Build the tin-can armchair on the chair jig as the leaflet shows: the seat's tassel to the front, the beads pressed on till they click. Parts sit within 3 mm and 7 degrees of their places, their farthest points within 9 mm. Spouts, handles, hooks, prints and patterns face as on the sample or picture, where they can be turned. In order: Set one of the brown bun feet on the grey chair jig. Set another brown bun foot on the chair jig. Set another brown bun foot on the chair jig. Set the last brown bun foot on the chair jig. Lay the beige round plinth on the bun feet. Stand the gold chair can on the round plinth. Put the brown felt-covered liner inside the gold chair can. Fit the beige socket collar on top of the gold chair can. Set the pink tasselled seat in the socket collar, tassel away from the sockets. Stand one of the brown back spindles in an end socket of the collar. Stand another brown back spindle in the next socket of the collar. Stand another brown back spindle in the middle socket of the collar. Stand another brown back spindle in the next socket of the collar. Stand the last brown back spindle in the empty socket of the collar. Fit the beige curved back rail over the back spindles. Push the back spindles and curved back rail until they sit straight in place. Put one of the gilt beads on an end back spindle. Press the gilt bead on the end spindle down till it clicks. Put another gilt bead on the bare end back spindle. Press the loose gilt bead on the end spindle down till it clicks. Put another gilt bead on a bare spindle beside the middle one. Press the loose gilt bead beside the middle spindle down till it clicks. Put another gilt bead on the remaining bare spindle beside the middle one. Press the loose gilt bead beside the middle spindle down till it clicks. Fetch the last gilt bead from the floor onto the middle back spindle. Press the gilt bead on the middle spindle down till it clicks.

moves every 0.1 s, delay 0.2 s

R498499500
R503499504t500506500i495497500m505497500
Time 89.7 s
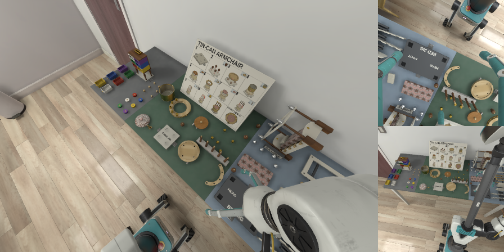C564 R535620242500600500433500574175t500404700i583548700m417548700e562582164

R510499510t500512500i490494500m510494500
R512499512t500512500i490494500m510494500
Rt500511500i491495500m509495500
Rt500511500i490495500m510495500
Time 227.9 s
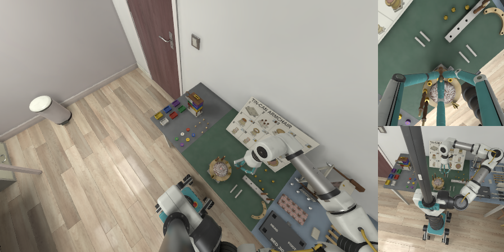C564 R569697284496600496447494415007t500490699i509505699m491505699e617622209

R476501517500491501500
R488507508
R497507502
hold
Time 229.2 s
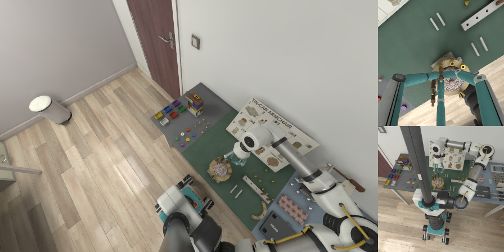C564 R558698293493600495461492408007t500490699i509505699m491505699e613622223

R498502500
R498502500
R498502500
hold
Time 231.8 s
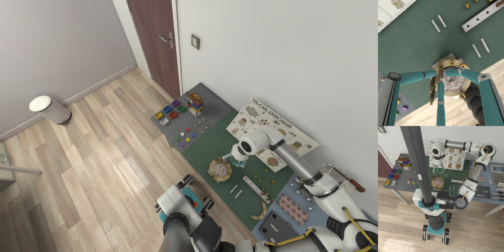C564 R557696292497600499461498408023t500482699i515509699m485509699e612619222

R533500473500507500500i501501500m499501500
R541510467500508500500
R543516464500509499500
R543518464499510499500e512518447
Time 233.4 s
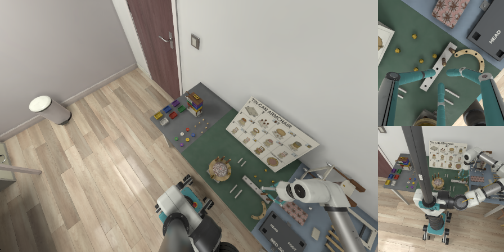C564 R609714250499600500428500430026t500480699i517510699m483510700e617639163

hold
hold
hold
R497504501
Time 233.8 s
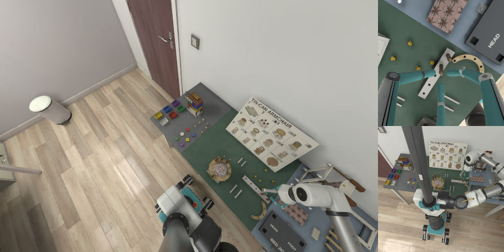C564 R611717248500600501427500432026t500480699i517510699m483510700e616641159

R497510501
R497517501
R497519500
R498517500
R498513500
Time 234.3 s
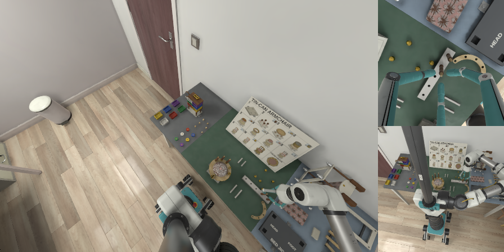C564 R611720248500600500427500432026t500480699i517510699m483510700e616642160

hold
R498502500
hold
Rt500502500i498499500m502498500
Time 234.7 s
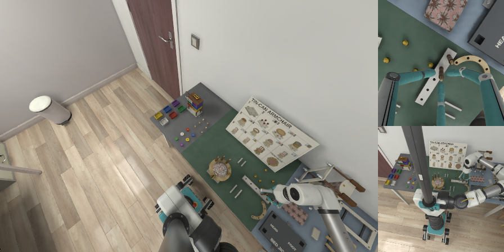C564 R611726248500600500427500432026t500480699i517510699m483510700e616644160

Rt500507500i493496500m507496500
Rt500503500i499499500m501499500
Rt500504499i494496498m506497498
Rt500501500i498499500m502499500
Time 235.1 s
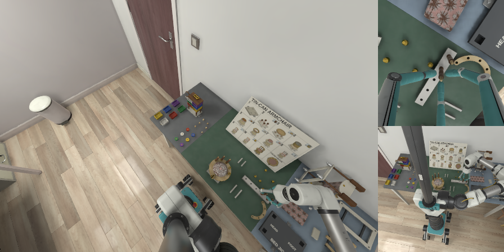C564 R611726248500600500427500432017t500485699i513508699m487507700e617644160

Rt500503501i497498501m504498501
Rt500503501i498499501m502499501
Rt500504500i497498500m503498500
Ri496498499m504498499
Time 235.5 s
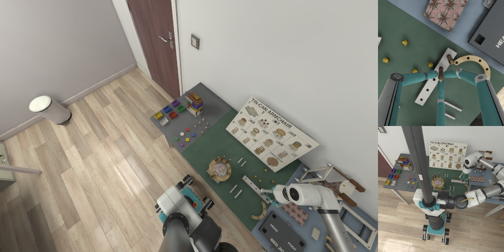C564 R611726248500600501427500432012t500487699i510506700m490506700e617644160

Rt500506498i492495497m509495497
Rt500506497i491495496m509495496
Rt500507497i490494496m510494496
Rt500507498
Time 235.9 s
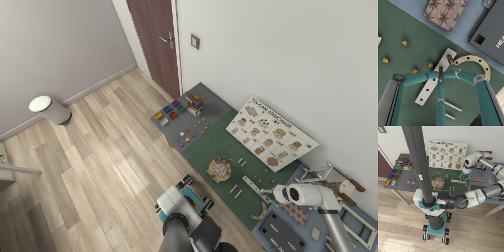C564 R611726248500600501427500432008t500489699i509505700m492505700e617644160

Ri491495497m509495497
hold
hold
R499492500
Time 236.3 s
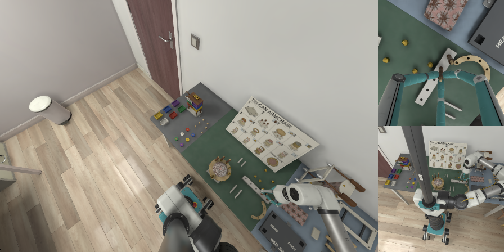C564 R611726248500600501427500432007t500489699i509505699m492505699e617644160

R497484501
R489474507499500500500
R479468514e503485515
R469467523i491493496e505480525
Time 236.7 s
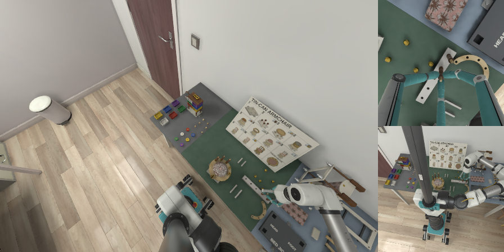C564 R610723248500600500427500432007t500489699i509505699m492505700e616643160

R461468528500500501500e505479532
R456471530e505480536
R454472532e504480540
R453472532500500501500e501478545
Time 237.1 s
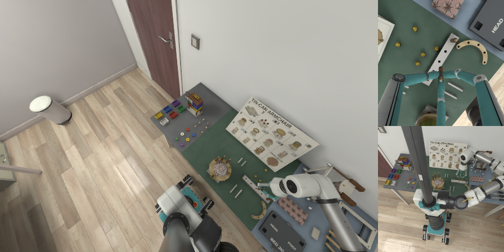C564 R600712257500600500427500432007t500489699i509505699m492505700e618637169

R452473533e499476545
R452474533499500501500
R453475533
R453476532500500502500
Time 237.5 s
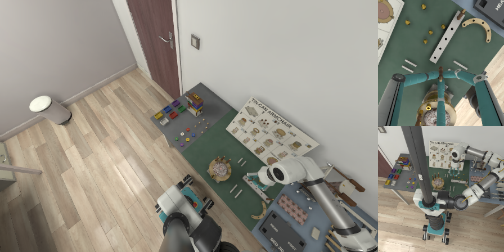C564 R584703268499600499427499432007t500489699i509505699m492505700e619629185

R454478531
R457484529
R463491526500500501500
R475501517e494495523
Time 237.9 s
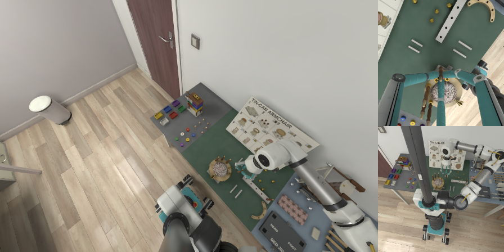C564 R568695279498600499427498432007t500489699i509505699m492505700e617621202

R487508508
R496508501
hold
hold
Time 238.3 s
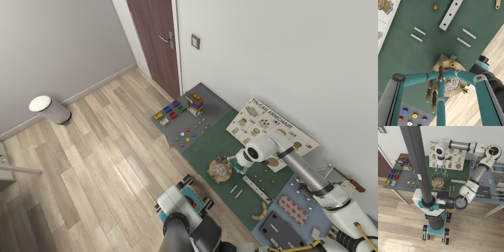C564 R561696284497600498427497432007t500489699i509505699m492505700e614618213

hold
R498499500
hold
R498500500
R498501500
R498502500
R498502500
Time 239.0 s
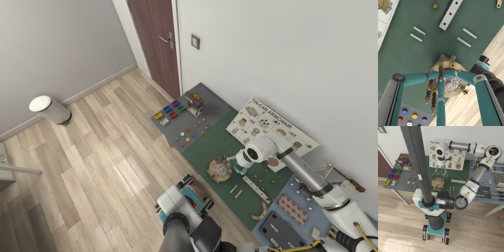C564 R561696284497600499427497432007t500489699i509505699m492505700e614618213

R498502500
R498502500
R498502500
R498502500
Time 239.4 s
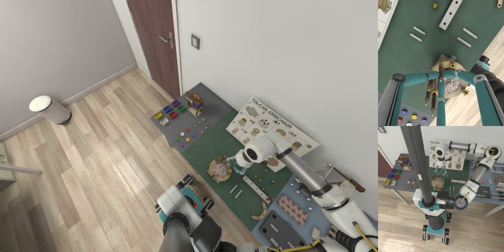C564 R561697284497600499427497432007t500489699i509505699m492505700e614619213

R498502500
R498502500
hold
hold
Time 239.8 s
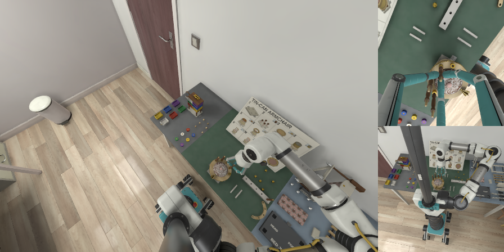C564 R561698284497600499427497432007t500489699i509505699m492505700e615619213

hold
R498500499502500499500
R497499498503500498500t500505498i494495497m506495497
Rt500502499i498498499m502498499
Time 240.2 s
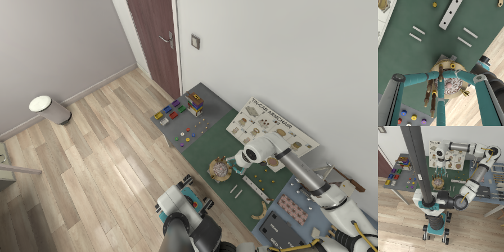C564 R561699284497600499427497432007t500489699i509505699m492505700e615619214

R497499499t500499500i501500500m500501500
Rt500499500i501501500m499501500
Rt500498500i502501500m498501500
Rt500498500i502501500m498501500
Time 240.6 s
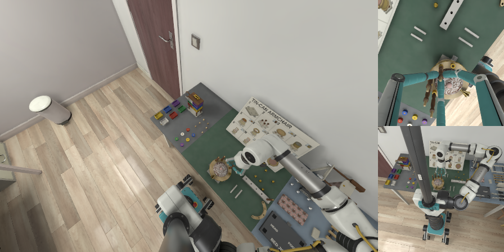C564 R560699284498600501427500432010t500487699i510505699m491505700e615619212

Rt500495500i505503500m494504500
hold
hold
Rm498501500
hold
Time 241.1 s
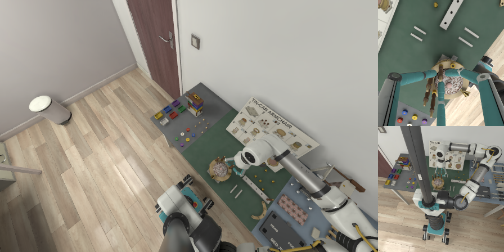C564 R560699284498600501427500432022t500482699i515508699m485509700e615619212

hold
R499492500
R500484499
R504477496
R511477491500500499500t500498500i501501500m499500500
R524485481
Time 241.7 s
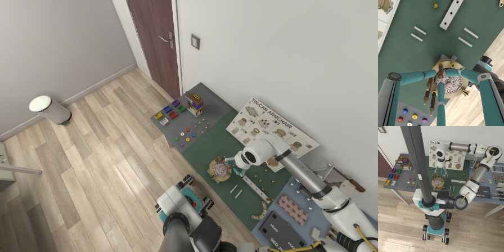C564 R560697283498600501427500432023t500482699i516509699m484510700e614618212

R537497472t500499500
R545507466e512519444
R547512464e510522442
R548513464e506522442
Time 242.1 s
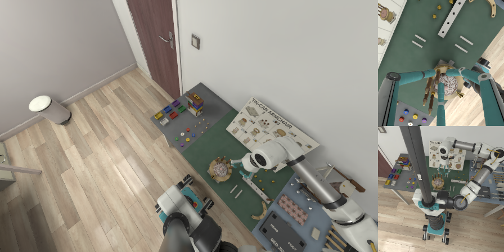C564 R568691278499600502427500432026t500480699i516509699m483510700e617619202

R548514464499500499500
R547515464
R547516464
R546517464499500499500
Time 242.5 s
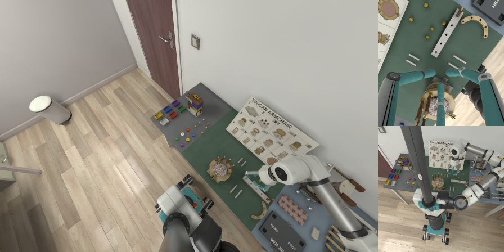C564 R585696266499600502427500432026t500480699i517509700m483510700e619626182

R545519465
R543521467e491522458
R542524469e490520463
R536527473
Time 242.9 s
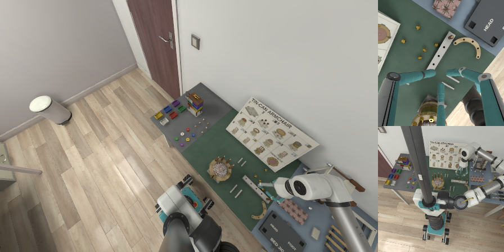C564 R602703253499600501427500432026t500480699i517509700m483510700e617636165

R529528477499500499500
R519525485
R510519492
R503511497
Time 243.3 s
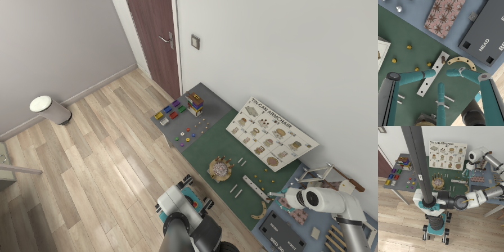C564 R615712243499600500427500432026t500480699i517509700m483510700e614642154

hold
hold
hold
R498504501
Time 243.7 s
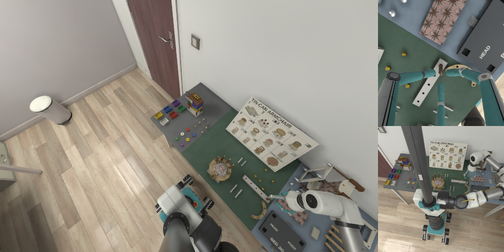C564 R618718241499600500427500432026t500480699i517509700m483510700e614645153

R497510501
R497516501
R497519501
R498517500
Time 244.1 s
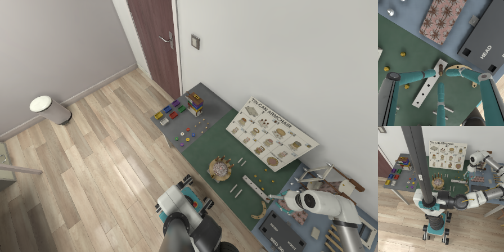C564 R618720241500600500427500432026t500480699i517509700m483510700e614645153

R498513500
R499507500
hold
hold
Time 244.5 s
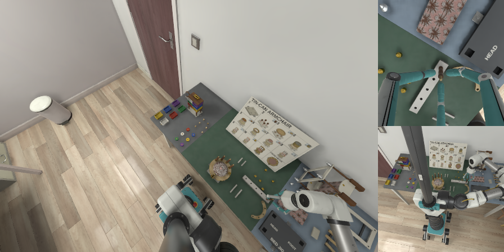C564 R618726241500600500427499432026t500480699i517509700m483510700e614647153

Rt500503500i498499500m503498500
Rt500508500i493496500m505497500
Rt500510500i491495500
Rt500505500i496498500m505497500
Rt500503500i497498500m505497500
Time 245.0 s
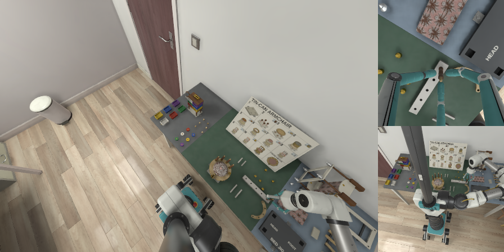C564 R618727241500600500427500432020t500484699i514508700m486508700e614647153

Rt500503499i495497498m506497498
Rt500507497i491495496m509495496
Rt500506498i492496497m507496497
Rt500505498m507496497
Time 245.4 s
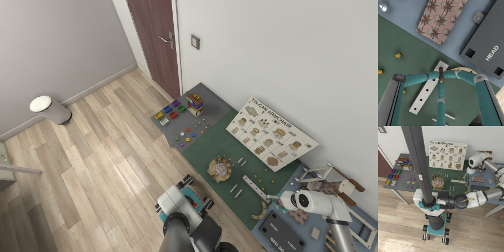C564 R618727241500600500427500432009t500490700i510505700m490506700e614647153

Rt500503499i495498498m506497498
hold
hold
R498491500m505497498
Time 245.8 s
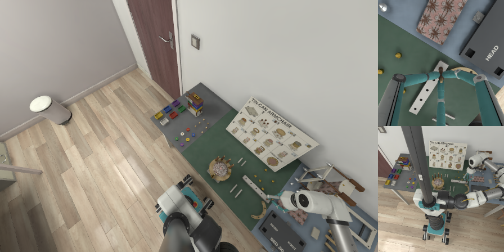C564 R618727241500600500427500432008t500490699i509505699m490506700e614647153

R496483501
R487473507
R475468514501500500500
R463466521501500501500
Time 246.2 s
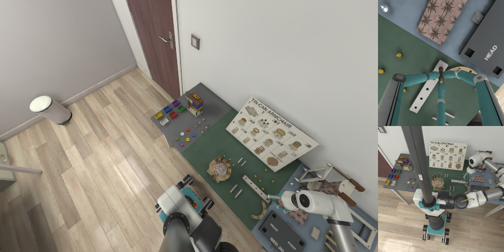C564 R618724241500600500427500432008t500490699i509505699m490506700e614647153

R455468526501500501500e506479524
R450471528501500502500
R448472529501500502500
R447473529501500502500
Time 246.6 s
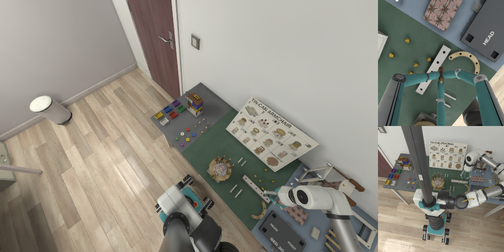C564 R607713248499600501427500432008t500490699i509505699m490506700e616642159

R446474530502500502500
R446475530502500502500e502476540
R447475529
R447476529501500502500
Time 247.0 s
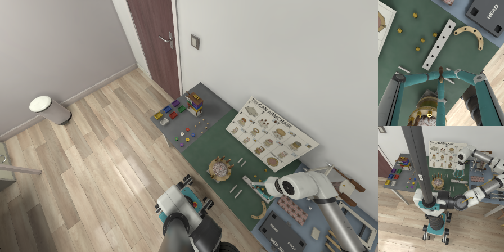C564 R589704258498600502427500432008t500490699i509505699m490506700e618633172

R448479529501500502500
R451484527501500502500
R457491524502500502500
R470500516
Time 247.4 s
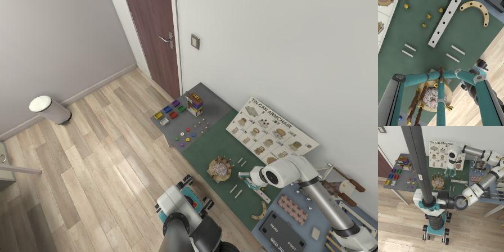C564 R571696268496600504427500432008t500490699i509505699m490506700e618623189

R485508507
R495508501
R499505499
hold
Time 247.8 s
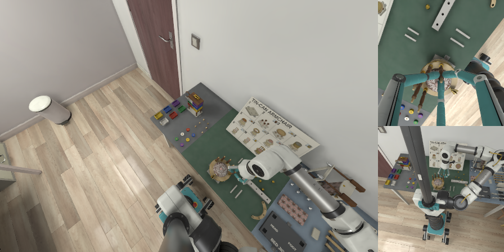C564 R560695274495600505427500432008t500490699i509505699m490506700e617620200

hold
hold
R500500500500500502500e501503494
R500502500500500503500
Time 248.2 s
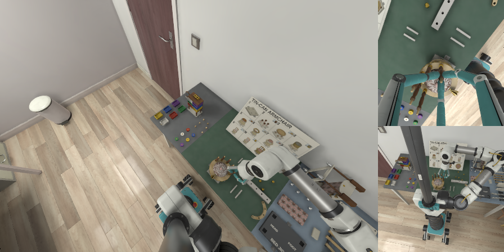C564 R560696274494600506427499432008t500490699i509505699m490506700e617621200

R500502500500500503500
R499502500
R499501501
R499502501i494499498m506496497
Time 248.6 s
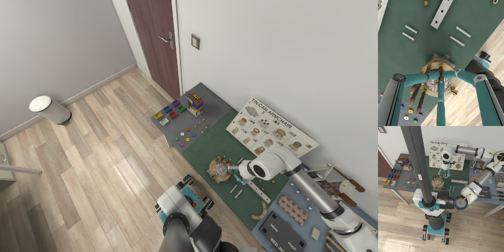C564 R560697274491599506427497432008t500490699i509505699m490506700e618622199

hold
R498502500
R498502500
R498502500
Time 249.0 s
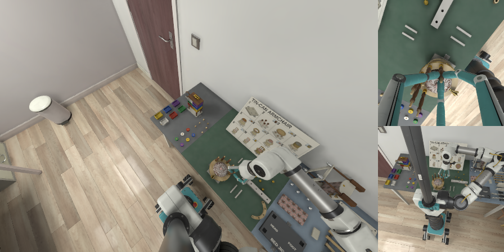C564 R560698275491599506427497432008t500490699i508506699m489505699e618623199

Ri495497498
Rt500504499i494496498m507497498
Rt500505499i493495498m508497498
Rt500505498m509496497
